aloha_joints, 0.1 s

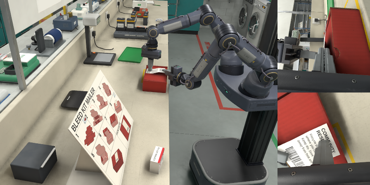R joints -33 62 -49 60 32 70 -62, 618 -92 86, 4 13 -99, 82 -57 -4, 0. L joints -6 56 -2 108 -59 -61 -87, 538 -52 87, 50 -86 -9, -1 9 -100, 0. Torso joints 531. Base. Camera 906 1307 744, -14 -86 -50, -99 14 3
[-0.105, 0.973, -0.042, 1.891, -1.036, -1.059, -1.521, 0.00, -0.579, 1.087, -0.862, 1.051, 0.551, 1.227, -1.076, 0.00, 0.531, 0.000, 0.000, 0.000]

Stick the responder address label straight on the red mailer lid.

[-0.105, 0.973, -0.042, 1.890, -1.037, -1.059, -1.520, 0.00, -0.575, 1.095, -0.857, 1.055, 0.553, 1.215, -1.078, 0.00, 0.531, 0.000, 0.000, 0.000]
